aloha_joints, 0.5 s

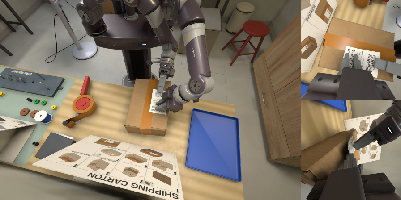R joints -63 44 27 77 93 -66 -128, 462 154 131, 89 -25 -38, 37 -7 93, 0. L joints 9 37 36 49 -145 -72 59, 546 144 131, -7 -56 -82, -99 12 0, 14. Torso joints 645. Base. Camera 813 103 680, -48 0 -88, 3 100 -1
[0.158, 0.641, 0.634, 0.847, -2.536, -1.265, 1.036, 0.15, -1.103, 0.759, 0.469, 1.340, 1.632, -1.149, -2.226, 0.00, 0.645, 0.000, 0.000, 0.000]

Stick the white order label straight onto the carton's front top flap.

[0.155, 0.659, 0.642, 0.846, -2.529, -1.243, 1.024, 0.15, -1.100, 0.761, 0.470, 1.339, 1.624, -1.149, -2.226, 0.00, 0.645, 0.000, 0.000, 0.000]
